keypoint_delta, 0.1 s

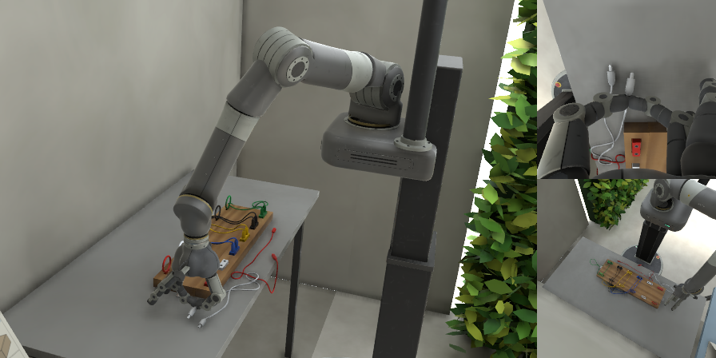R -132 820 1188, 3 100 -1, -93 3 38, 0, tips 0 -9 158, 30 114 166, 0 11 160, -30 110 168. Base. Camera 851, 2 37 93, 100 -6 0

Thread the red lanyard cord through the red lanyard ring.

R497500500497501500497500500t500508495i500495503m500487492r500495503 B500500500
